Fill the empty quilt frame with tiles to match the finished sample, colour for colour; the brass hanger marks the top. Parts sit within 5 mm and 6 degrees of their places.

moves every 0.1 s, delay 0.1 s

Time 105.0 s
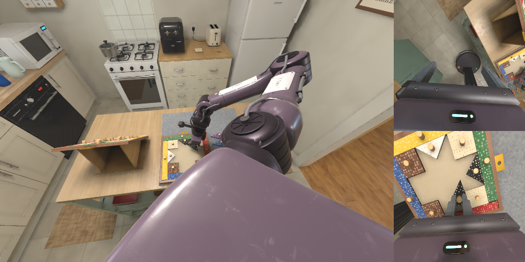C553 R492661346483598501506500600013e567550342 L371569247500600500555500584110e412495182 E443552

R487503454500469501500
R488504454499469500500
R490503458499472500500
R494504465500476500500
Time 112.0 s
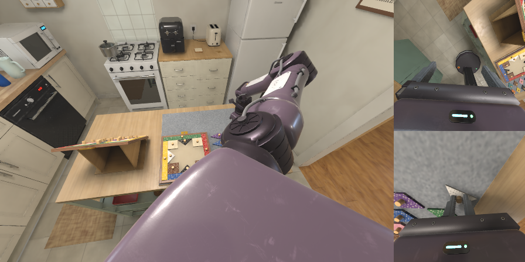C553 R564674395500600500580500559013e568550341 L371569247500600500555500584110e412496182 E443552

hold
hold
R500499499500500500495
hold
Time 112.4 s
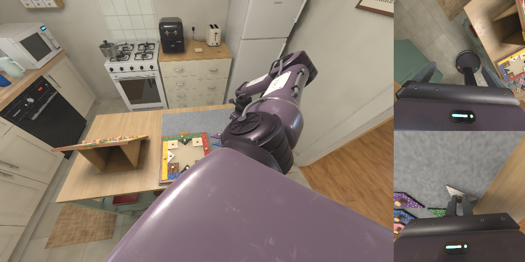C553 R564674395500600500580500559013e568550341 L371569247500600500555500584110e411496182 E443552

hold
R500499498
hold
hold
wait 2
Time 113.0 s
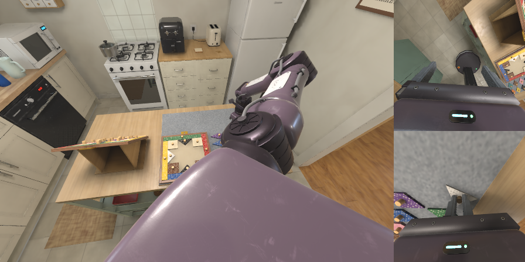C553 R564674395500600500580500559013e568550341 L371569247500600500555500584110e411496182 E443552

hold
R500498498
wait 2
R501499499
R501490499
R500475498
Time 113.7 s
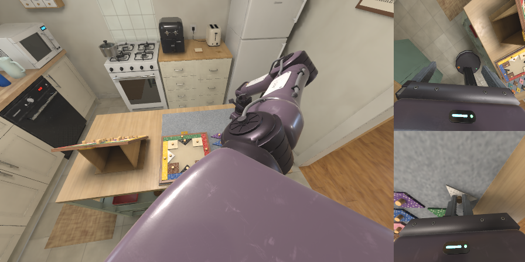C553 R564673395500600499580500559013e568550341 L371569247500600500555500584110e411496182 E443552

R494470492500505500500e515489488
R482479482500515501500e515492487
R470488472500523500500
R463492466500528500500
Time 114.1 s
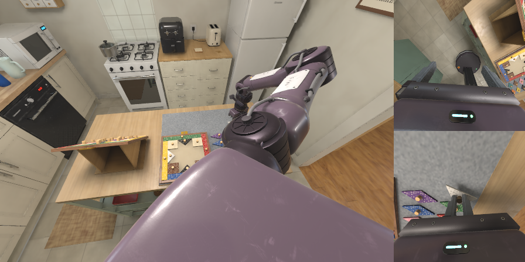C553 R558663390500600500589500546013e574545335 L371569247500600500555500584110e411496182 E443552

R459493463500530500500
R459494462499531500500
R459496462499531501500
R460498462500531501500e501507500
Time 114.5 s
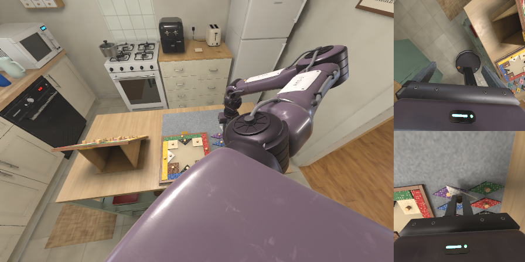C553 R540661375500600500600500502013e578543332 L371569247500600500555500584110e412496182 E443552

R460500462500531500500
R459501463499531500500
R459503462499530500500
R459504462500530500500
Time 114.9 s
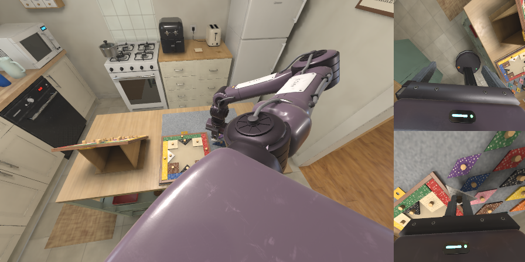C553 R522661359500600500590500456013e577546333 L371569247500600500555500584110e411495182 E443552

R462505465500529500500
R467505469500526501500
R477509477500520501500
R488515487500511500500
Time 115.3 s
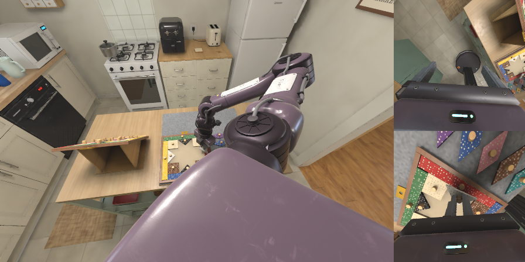C553 R506664345499600500565501424013e569550341 L371569247500600500555500584110e412495182 E443552

R496514495499505500500
hold
hold
hold
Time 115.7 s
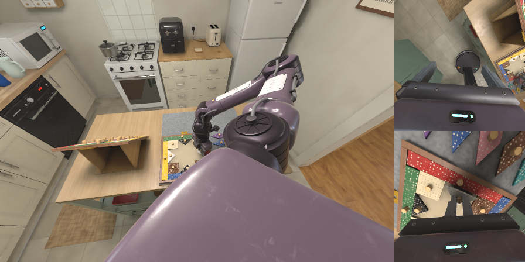C553 R504669343500600500560500420013e564553344 L371569247500600500555500584110e412495182 E443552

R500499498501500500500
hold
hold
R500501499
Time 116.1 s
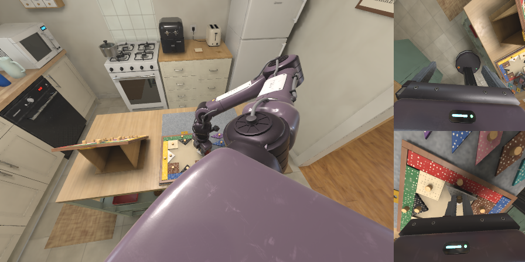C553 R504669343500600500559501420013e564553344 L371569247500600500555500584110e412495182 E443552

R500503499
R500505499
R501506499
R502504499
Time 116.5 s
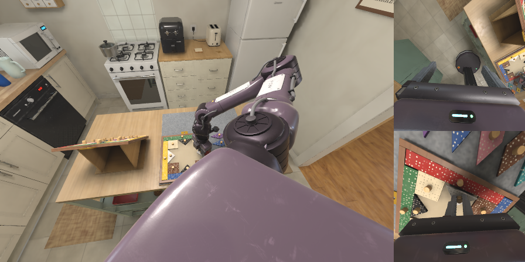C553 R504671343500600500560500420013e563554344 L371569247500600500555500584110e412495182 E443552

R503502499
R502501499
R501501499500499500519
hold
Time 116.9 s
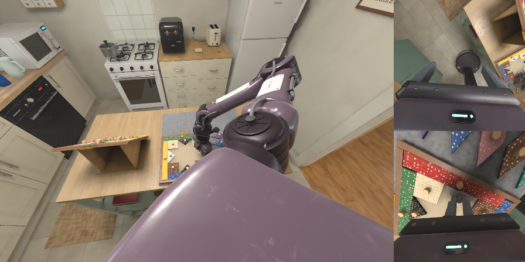C553 R505672343499600500560501420013e563554345 L371569247500600500555500584110e412495182 E443552

R501499499500500500500
hold
hold
hold
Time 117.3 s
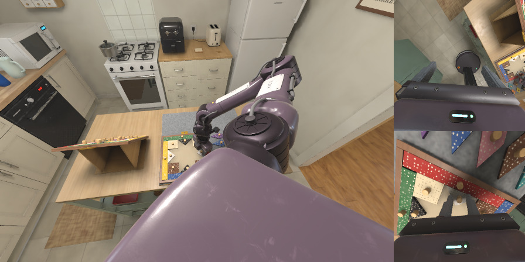C553 R505672343500600500560500420032e563554344 L371569247500600500555500584110e412495182 E443552

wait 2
R500489499501499499500
R504479500501498499500
R520480504502496498500
R539486508502495497500
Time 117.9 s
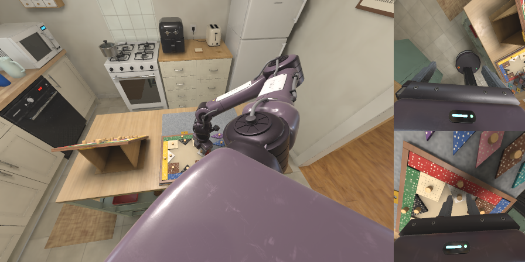C553 R506668343500600501561500421032e565552343 L371569247500600500555500584110e412495182 E443552

R553490509502495497500e535485472
R560493506503494497500e535482467
R562496500503494497500e529478466
R562499494503494497500e524476466
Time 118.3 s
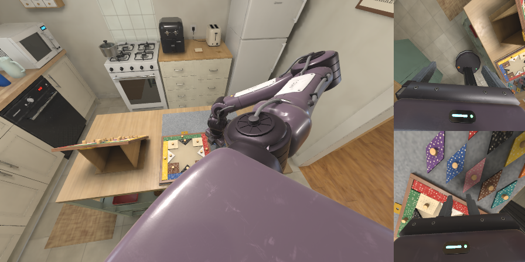C553 R527663347505600505568500426032e579545331 L371569247500600500555500584110e412496182 E443552

R560502488503494497500e520477466
R558505483503494497500e514477471
R551507480503494497500e509481477
R543508480504495498500
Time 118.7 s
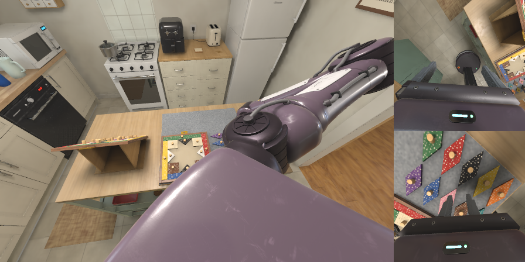C553 R553664343509599509574500433032e588534316 L371569247500600500555500584110e411495183 E443552

R531507483503496498500
R520505487
R510503493
hold
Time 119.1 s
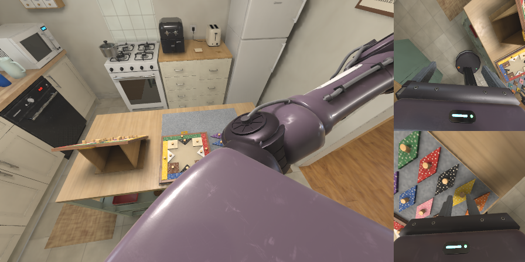C553 R567667336511598513578500437032e589530312 L371569247500600500555500584110e411495183 E443552

hold
hold
R501508499500499500500
R502516499500499500476
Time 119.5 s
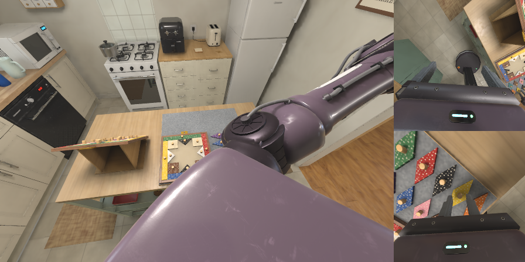C553 R568668335511598513578500437032e589529311 L371569247500600500555500584110e411495183 E443552

R501513500e500512507
R500506500e501507502
R500502498e500503502
Re499501502
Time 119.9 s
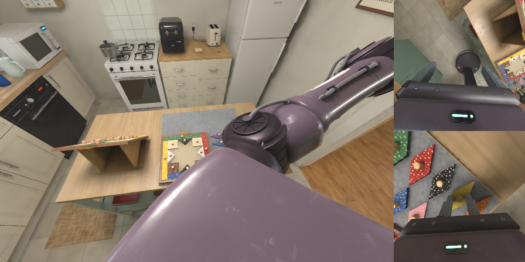C553 R569673336511599513578500438032e589534315 L371569247500600500555500584110e411495183 E443552

hold
hold
hold
R501499499500500500495
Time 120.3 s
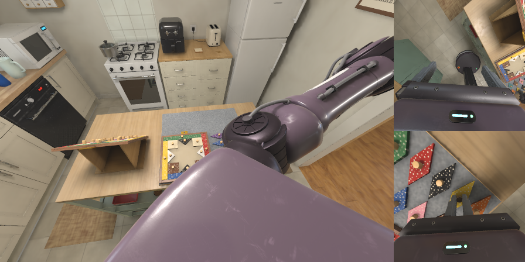C553 R569673336511599513578500438013e589534315 L371569247500600500555500584110e411495183 E443552

hold
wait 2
R500483499
R498469500501499500500
R487474505500491500500
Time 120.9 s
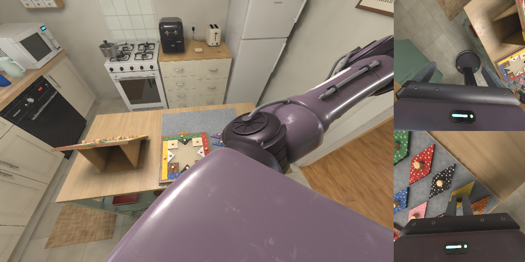C553 R569670336511599513578500438013e589532313 L371569247500600500555500584110e411495182 E443552

R472486512500481500500e497498505
R460493517500475500500e495506515
R455494519500472500500e492509520
R453495518500471500500e491511522
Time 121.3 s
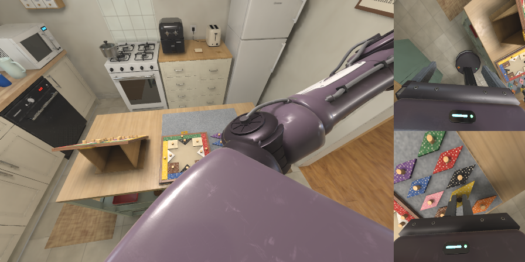C553 R558663341507598516591500459013e588529314 L371569247500600500555500584110e411496183 E443552

R452495516500471500500e491513522
R451495513500470500500e489515523
R452496511500470501500
R451497509500471501500
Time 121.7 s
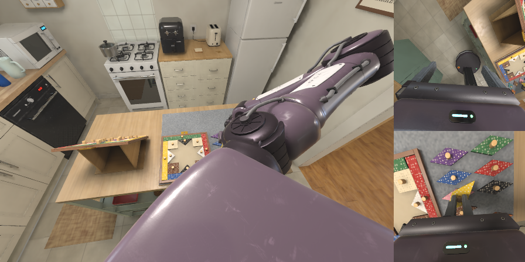C553 R537661349500599517600499504013e584534323 L371569247500600500555500584110e411496182 E443552

R451498508501471500500
R451500506501471500500
R450501504500471500500
R450501501500471500500
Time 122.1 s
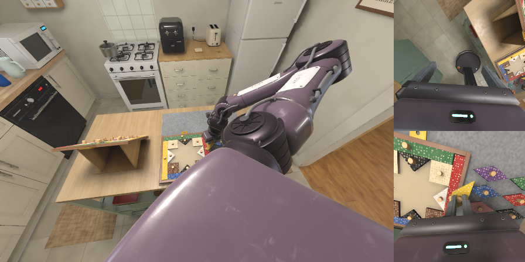C553 R515660353492598515588500547013e576541334 L371569247500600500555500584110e412495182 E443552

R450502499500471500500
R450503497500471501500
R450503496500472501500
R456504495500474500500
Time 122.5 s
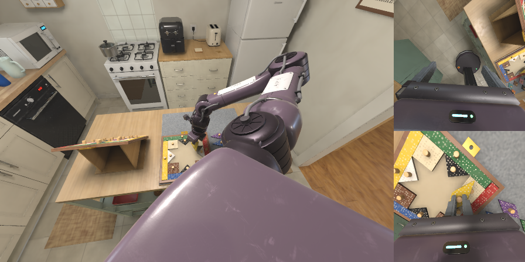C553 R492662353486599510558500581013e565551343 L371569247500600500555500584110e412495182 E443552

R464505495501478500500
R478511496501486500500
R491515497500494500500
R498510498500498501500
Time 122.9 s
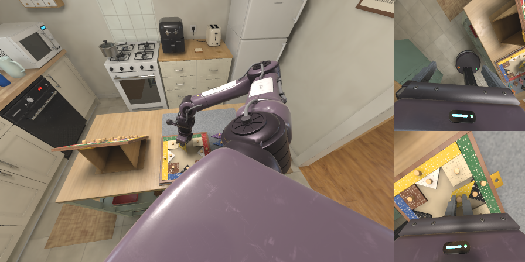C553 R477665352484599505529500596013e553560349 L371569247500600500555500584110e412495182 E443552

hold
hold
R501499498
hold
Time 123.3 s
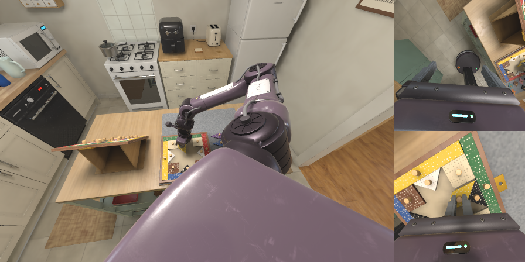C553 R476668352483598505528500596013e552561349 L371569247500600500555500584110e412495182 E443552

R500501499500500499500
R500503499e494499503
R500505499
R500505499
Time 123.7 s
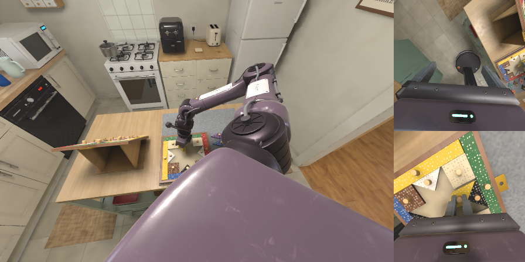C553 R476669352484599505528500596013e551561350 L371569247500600500555500584110e412495182 E443552

R501505500
R499502503
R499501502
R500501500500500500519
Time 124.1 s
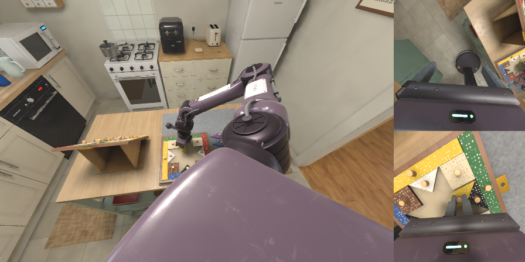C553 R475671353484599505528500596013e550561350 L371569247500600500555500584110e412495182 E443552

R500500498
hold
hold
hold
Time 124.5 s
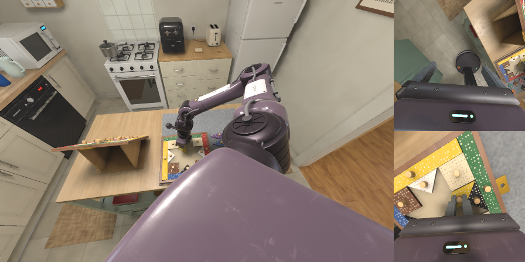C553 R475672353484599504528500596019e549562350 L371569247500600500555500584110e412495182 E443552

hold
hold
hold
R501488499500501500500
R504479500500503500500
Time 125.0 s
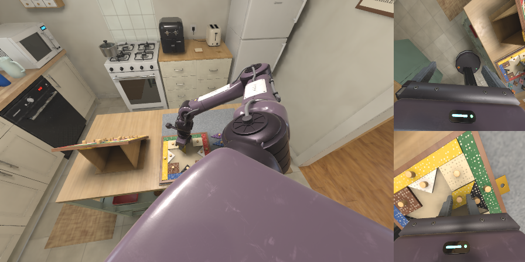C553 R475671353484599504528500596032e549562350 L371569247500600500555500584110e412495182 E443552

R518480505501506500500
R534486510500508500500
R547491516500509500500
R554493519500509500500
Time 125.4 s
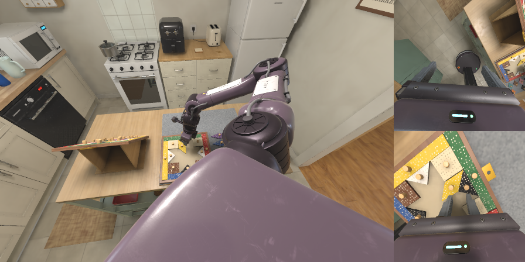C553 R486664357485599506537500593032e558556347 L371569247500600500555500584110e412495182 E443552

R557496519500509500500
R557499519500509500500
R556502519500509500500
R555505519500509500500e517487484
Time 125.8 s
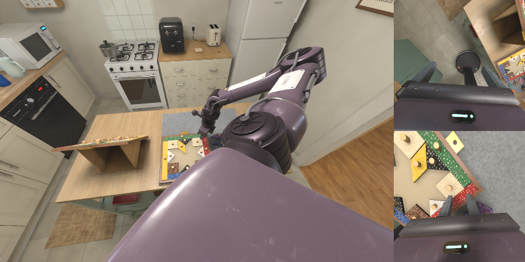C553 R510663366486599508550500587032e571546338 L371569247500600500555500584110e412495182 E443552

R550508517501509500500
R541509514501508500500
R531508509500506500500
R520505506500504500500
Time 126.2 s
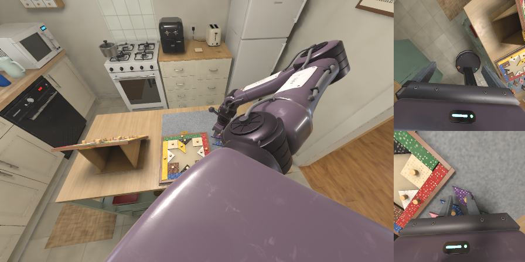C553 R530667373487599510560500580032e577541333 L371569247500600500555500584110e411495182 E443552

R509502502
R503500499
hold
hold
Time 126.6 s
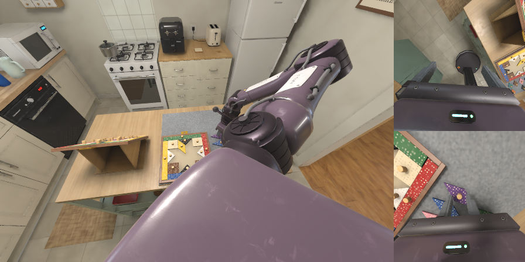C553 R534668374487599511562500578032e577540332 L371569247500600500555500584110e412495182 E443552

R500508499
R500515499500500500476
R500513499
R500506499
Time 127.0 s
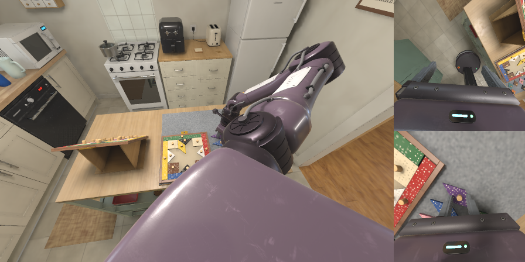C553 R534672375487599510562500578032e575542334 L371569247500600500555500584110e412495182 E443552

hold
R500499498
hold
hold
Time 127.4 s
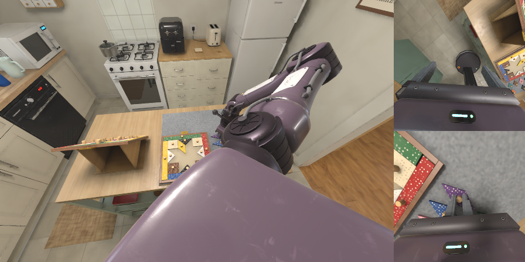C553 R534673374487599511562500578013e575543335 L371569247500600500555500584110e412495182 E443552

hold
hold
hold
R501483499
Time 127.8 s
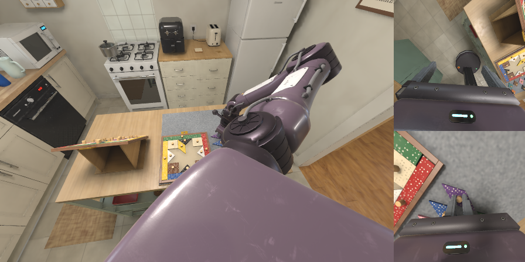C553 R534673374487599510562500578013e575543335 L371569247500600500555500584110e412495182 E443552

R498468497
R485472490500503500500
R468483483500506500500e502504499
R455490479500508500500
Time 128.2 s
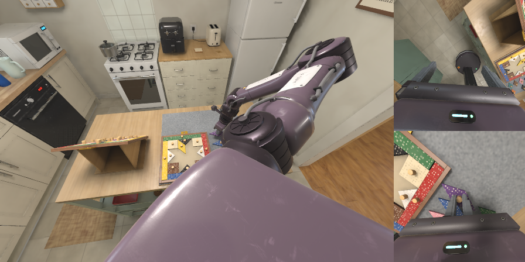C553 R529663372487599511565500576013e578539331 L371569247500600500555500584110e411495182 E443552

R449493476500509500500
R447495474500509500500
R446495474500509500500
R447497473500509500500
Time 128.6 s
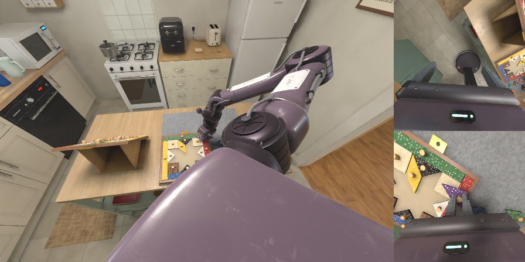C553 R507661362489599513574500567013e574545336 L371569247500600500555500584110e412495182 E443552

R447500472500509500500
R446503473500509500500
R448504475500508500500
R454506478500508500500e450522517
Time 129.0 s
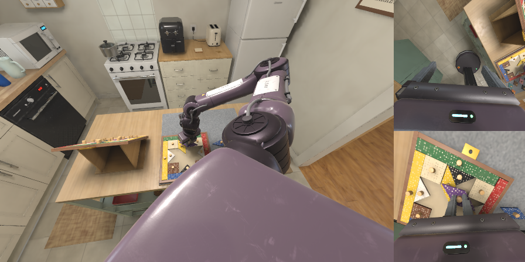C553 R483661351490599514583500556013e558556347 L371569247500600500555500584110e412495182 E443552

R462507481500507500500e455519511
R477511487501504500500e469516505
R491516492500502500500e482511502
R498511497e492507500
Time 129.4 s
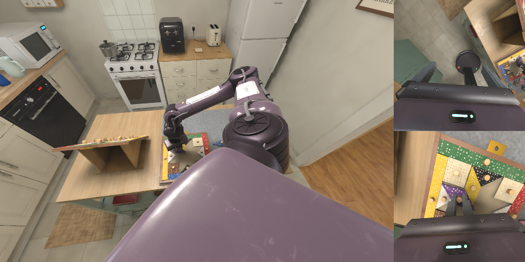C553 R469666344492599515587499549013e541565352 L372569247500600500555500584110e413495182 E443552

Re497503500
hold
hold
R500500499
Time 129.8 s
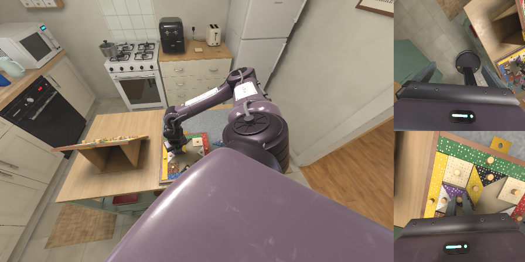C553 R469668344492599515587500549013e539566352 L371569247500600500555500584110e412495182 E443552

R500502500
R501505499
R501506499
R501505500
